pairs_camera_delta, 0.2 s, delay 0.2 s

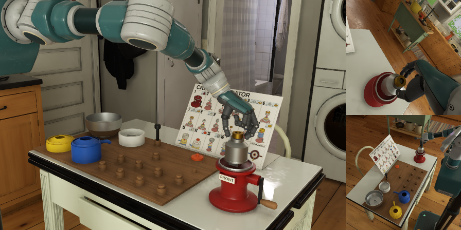R 195 56 1037, -2 96 26, 98 7 -17, 41, tips 14 18 124, 24 74 125, 6 75 125, -10 41 62, -21 39 57. Camera 1329, 2 -96 -27

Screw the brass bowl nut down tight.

position x=+0 y=-2 z=+0 rotation rx=+1.0 ry=-36.5 rz=-10.3 grip=+1 thumb thumb_x=+0 thumb_y=+0 thumb_z=+0 index index_x=+0 index_y=+0 index_z=+0 middle middle_x=+0 middle_y=+0 middle_z=+0 ring ring_x=+0 ring_y=+1 ring_z=+2 little little_x=+0 little_y=+0 little_z=+3
